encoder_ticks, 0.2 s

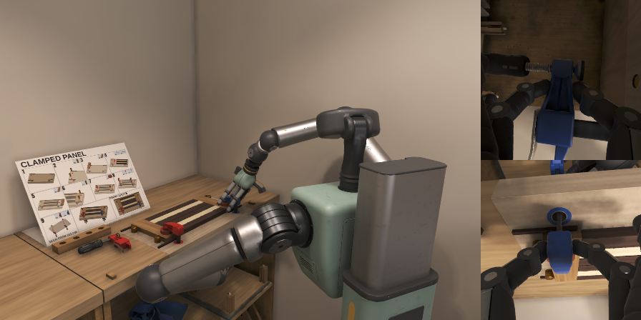R joints 136 -2 -114 92 -51 21 72, 547 136 915, 36 21 -91, -51 86 0, 18, tips 0 -20 144, 23 79 145, 0 16 145, -23 89 140. L joints 32 63 -77 122 33 -22 -135, 580 162 730, 90 -41 -15, 10 -13 99, 18, tips 0 19 143, 23 -78 145, 0 -17 146, -23 -79 145. Torso joints 501. Base. Camera -655 650 1413, 89 -39 -24, -40 -92 1
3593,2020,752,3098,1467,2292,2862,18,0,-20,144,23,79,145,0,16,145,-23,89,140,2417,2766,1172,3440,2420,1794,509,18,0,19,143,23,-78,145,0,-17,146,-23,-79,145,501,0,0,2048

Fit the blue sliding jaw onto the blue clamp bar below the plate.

3590,2019,750,3097,1468,2290,2863,4,0,4,132,23,78,145,0,-18,126,-23,90,140,2422,2773,1177,3453,2411,1785,515,3,0,-3,133,23,-78,145,0,19,126,-23,-79,145,501,0,0,2048
